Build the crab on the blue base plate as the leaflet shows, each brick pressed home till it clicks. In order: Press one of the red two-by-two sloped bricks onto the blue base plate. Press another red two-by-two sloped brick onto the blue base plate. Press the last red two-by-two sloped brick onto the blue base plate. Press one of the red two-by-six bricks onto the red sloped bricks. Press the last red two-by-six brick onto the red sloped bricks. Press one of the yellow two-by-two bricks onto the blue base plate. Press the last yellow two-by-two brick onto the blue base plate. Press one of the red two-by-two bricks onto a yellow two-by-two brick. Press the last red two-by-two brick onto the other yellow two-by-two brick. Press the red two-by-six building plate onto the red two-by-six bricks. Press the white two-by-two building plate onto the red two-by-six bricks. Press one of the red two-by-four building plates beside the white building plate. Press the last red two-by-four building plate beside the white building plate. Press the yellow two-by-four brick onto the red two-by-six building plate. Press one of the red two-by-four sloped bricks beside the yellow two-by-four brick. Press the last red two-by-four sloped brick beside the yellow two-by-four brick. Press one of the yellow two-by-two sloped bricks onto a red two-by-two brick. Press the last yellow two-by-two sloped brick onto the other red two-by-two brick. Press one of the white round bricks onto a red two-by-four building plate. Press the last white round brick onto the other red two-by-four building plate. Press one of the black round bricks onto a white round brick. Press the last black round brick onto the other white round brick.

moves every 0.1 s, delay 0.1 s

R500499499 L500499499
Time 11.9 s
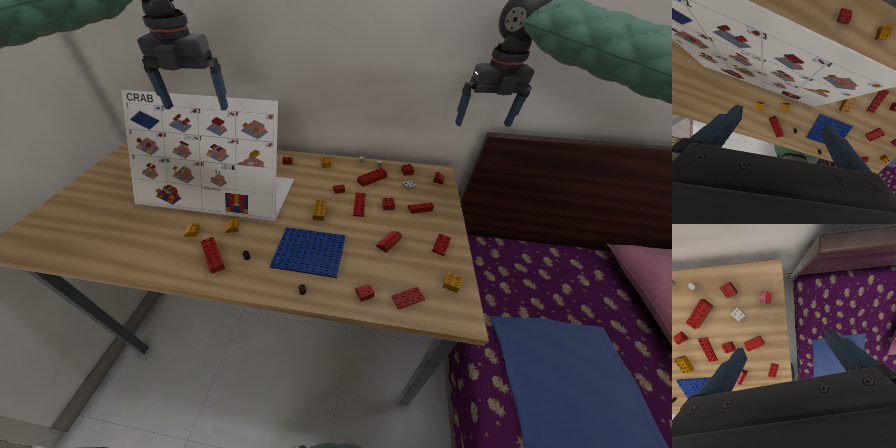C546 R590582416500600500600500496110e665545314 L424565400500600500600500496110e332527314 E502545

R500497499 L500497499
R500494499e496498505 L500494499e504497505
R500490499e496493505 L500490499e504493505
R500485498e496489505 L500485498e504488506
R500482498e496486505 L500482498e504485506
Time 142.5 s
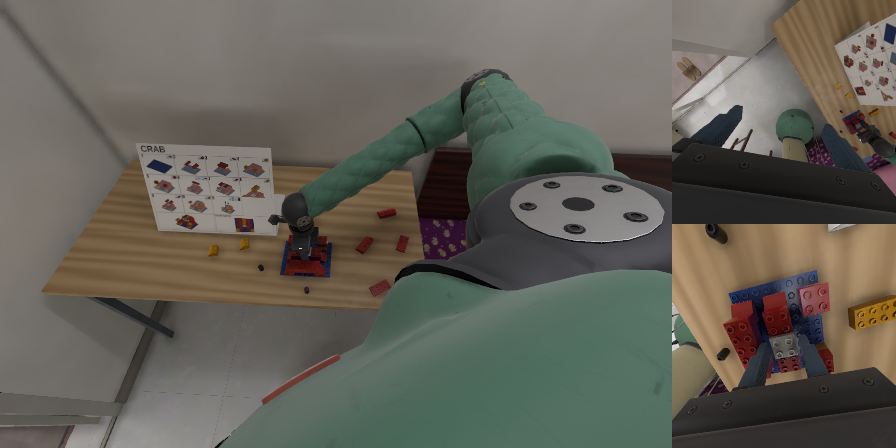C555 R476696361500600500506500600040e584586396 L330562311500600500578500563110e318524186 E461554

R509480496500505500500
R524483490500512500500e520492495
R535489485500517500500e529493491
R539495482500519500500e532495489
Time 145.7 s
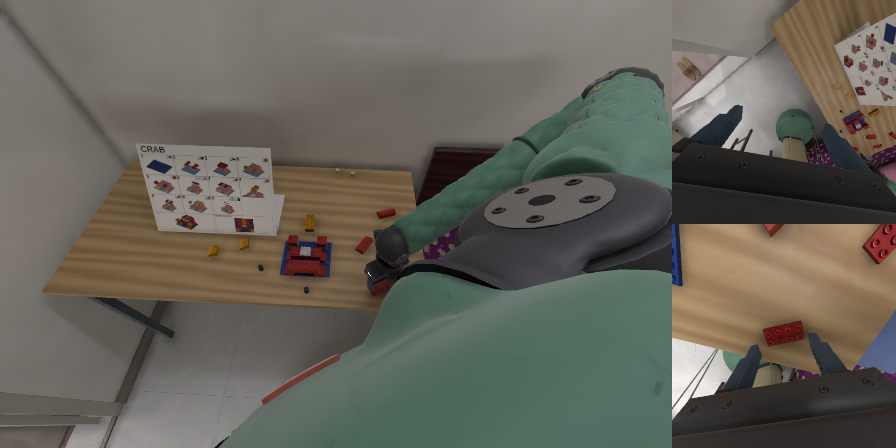C555 R533698335500600500589500546066e633574371 L330562311500600500578500563110e317524187 E461554

R500512499e488508507
R499518500
R500518499
R501512499
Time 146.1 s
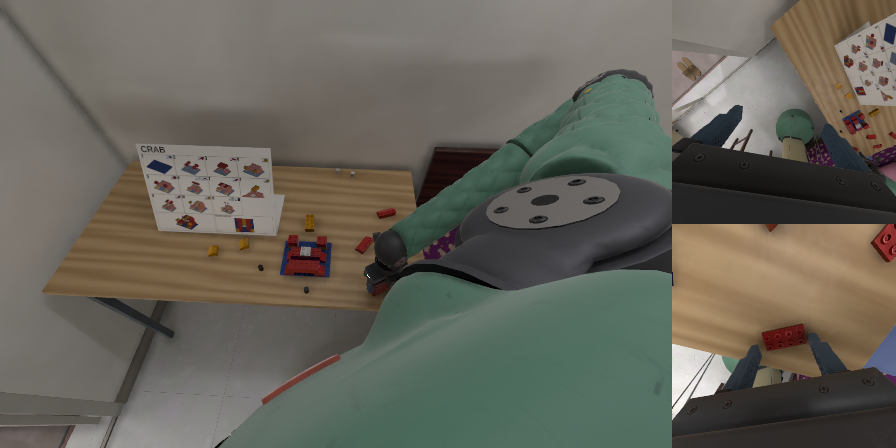C555 R533702336500600500589500546066e630576373 L330562312500600500578500563110e317524187 E461554

R501505499
R500501499
hold
hold
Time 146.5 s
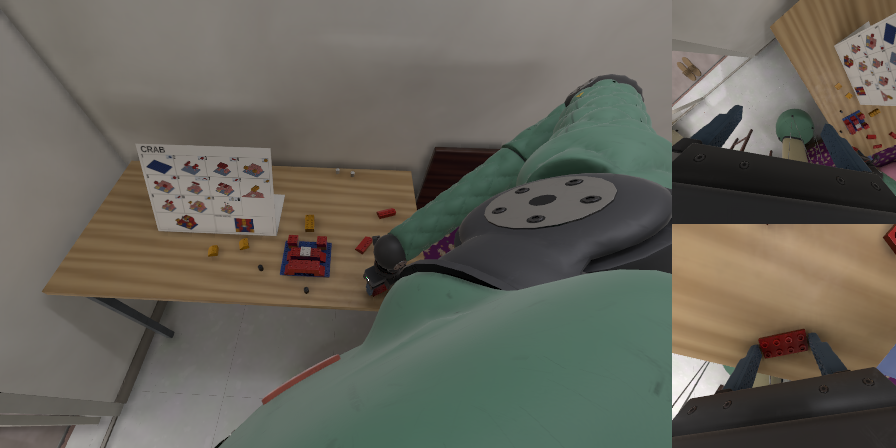C555 R533706336500600500589500546066e629578373 L330562311500600500578500563110e317524186 E461554

R500498499500501500460
R500498499500501500460
R500499499500500500460
R500499499500500500490
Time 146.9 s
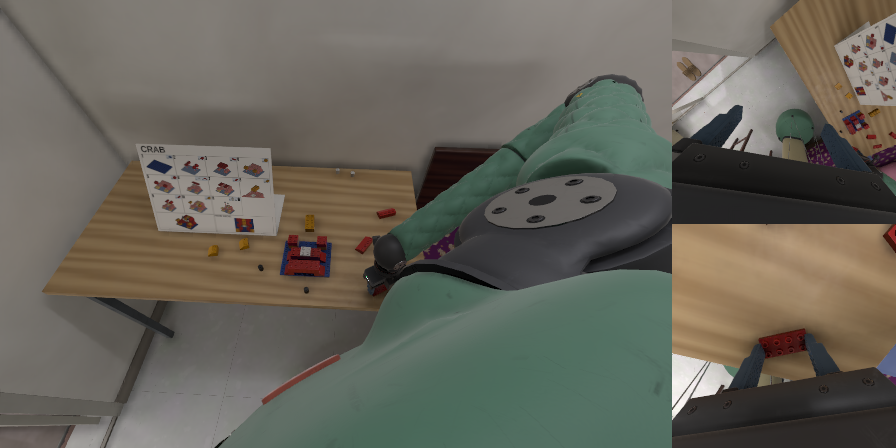C555 R533706336500600500589500545056e629578373 L330562311500600500578500563110e317524187 E461554

R498495500500498500490
R493489503500496500490
R484482509501490500500
R471479516501482500500
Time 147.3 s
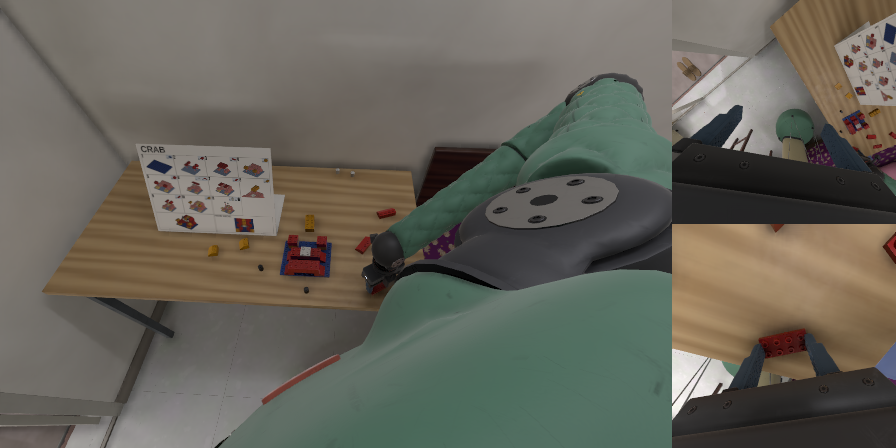C555 R531703337500600500587500549056e629577373 L330562311500600500578500563110e317524187 E461554

R462479521500477500500
R457480524500475499500
R456482526500474500500e467504522
R457485525500474500500e464503523
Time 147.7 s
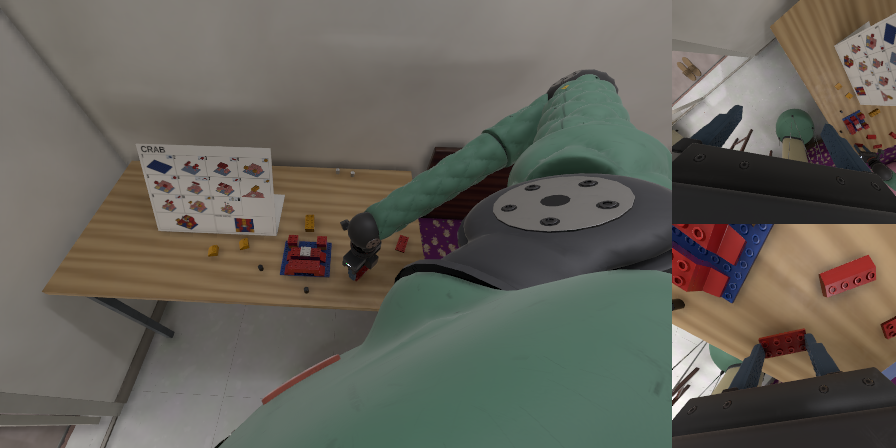C555 R515695346500600500566500575056e621578379 L330562312500600500578500563110e317524187 E461554

R456487525500473500500e462503523
R455489525501473500500e460504522
R457491524501474500500e460504520
R458494524500475500500e459503519
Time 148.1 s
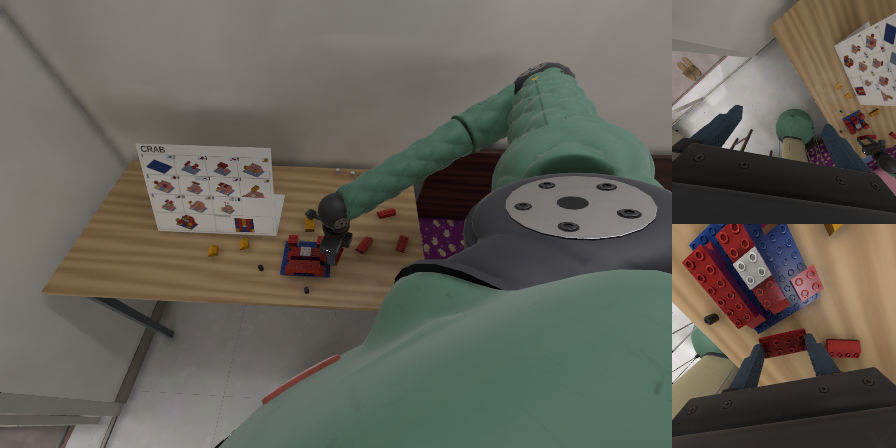C555 R497690357500600500533500595056e607579387 L330562311500600500578500563110e317524186 E461554

R465499520500479500500e464503516
R477503513500486501500
R489504506501493501500
R497501501
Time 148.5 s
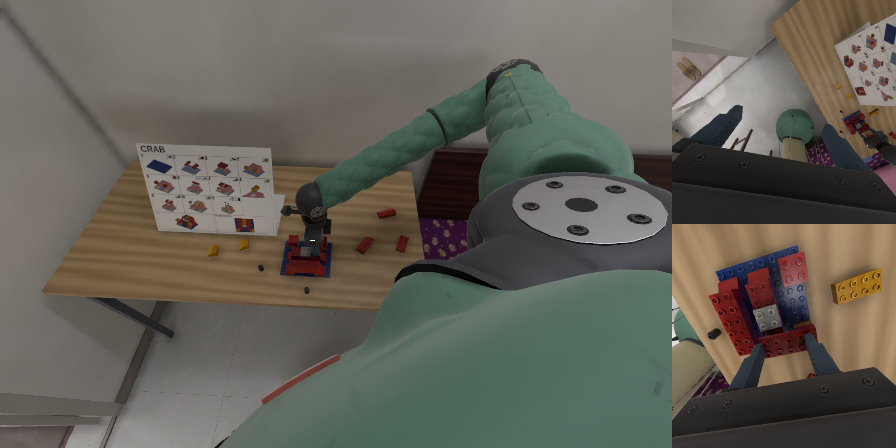C555 R485691364500600500507500600056e595580393 L330562311500600500578500563110e318524186 E461554

R501499499500499500500
hold
hold
hold
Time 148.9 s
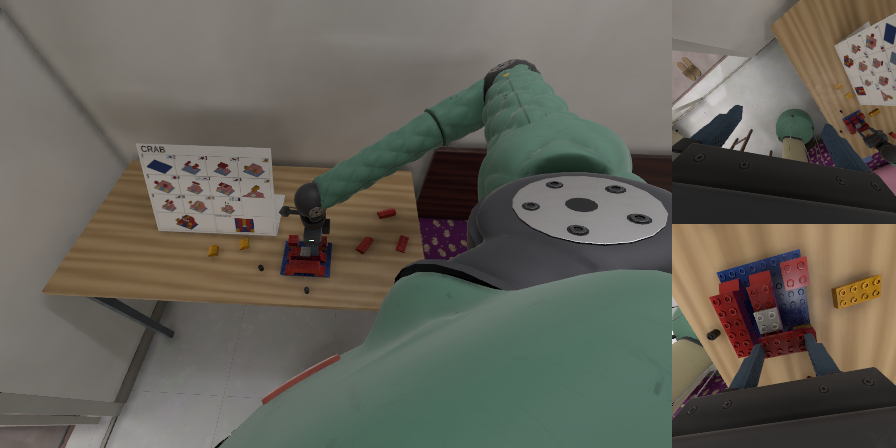C555 R484691364500600500505500600056e594581394 L330562311500600500578500563110e317524186 E461554

hold
R501504499
R501508499
R501507500
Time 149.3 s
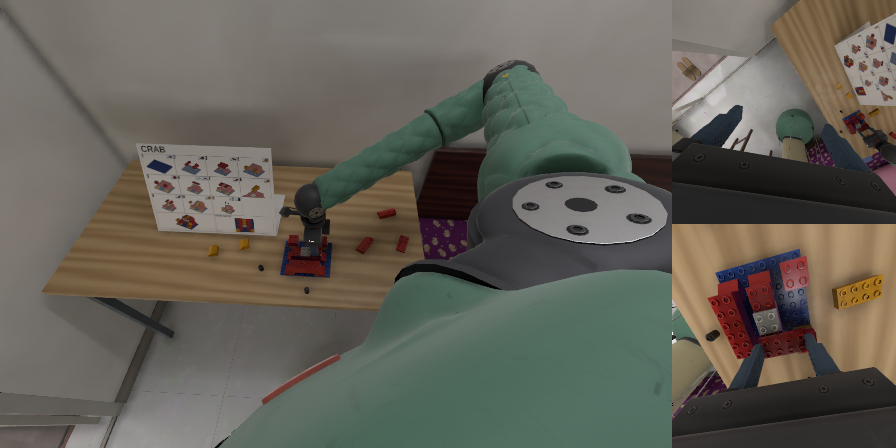C555 R484692364500600500505500600056e594581394 L330562311500600500578500563110e318524186 E461554

R500502501
R499500501
R498500500
R499499499
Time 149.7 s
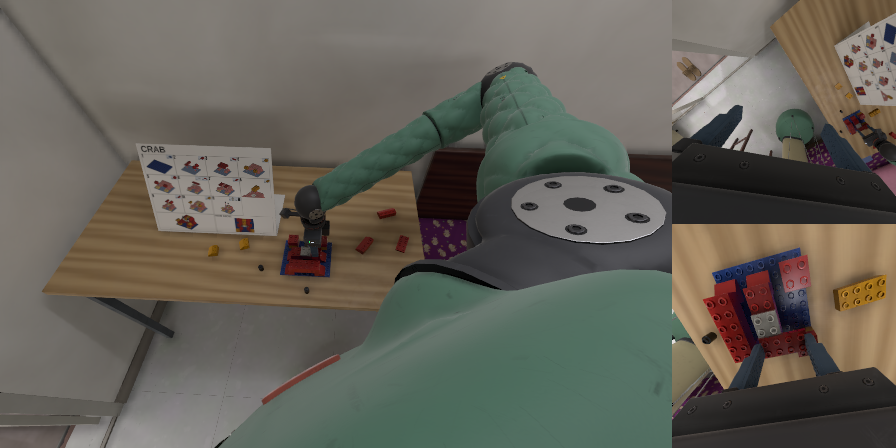C555 R484694365500600500505500600056e593582394 L330562311500600500578500563110e317524186 E461554

R500500498
R501501498
R501503498
R501507499
R501510499
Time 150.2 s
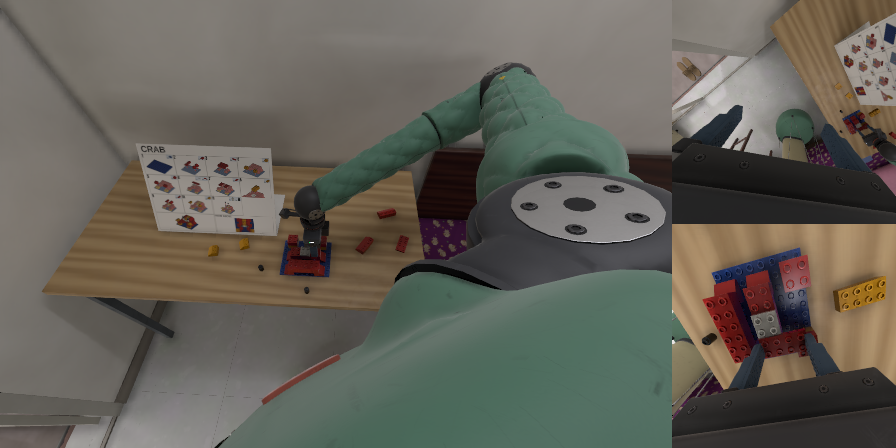C555 R483694365500600500505500600056e593582394 L330562311500600500578500563110e317524186 E461554

R501509498
hold
R501504499
R501500499
